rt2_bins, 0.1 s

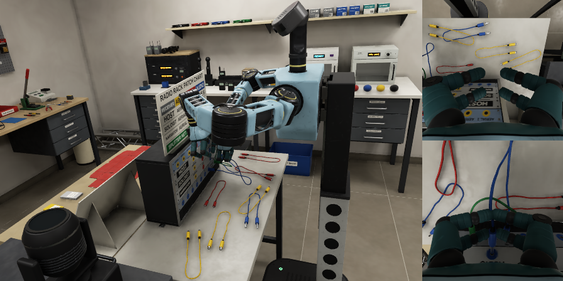R 399 -78 903, 4 0 -100, -5 100 0, 0, tips 19 -5 107, 19 6 107, -19 12 108, -19 -12 108. L 333 276 1106, -20 0 -98, -1 100 0, 20, tips 19 18 109, 19 -18 109, -19 -18 109, -19 18 109. Base. Camera -99 1231 1607, 37 -85 -38, -93 -36 -8

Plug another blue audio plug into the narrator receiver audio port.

0 130 128 127 128 128 128 255 128 128 128 128 128 128 128 128 128 128 128 128 128 128 128 128 128 128 209 128 128 128 128 128 128 128 128 128 128 128 128 128 128 128
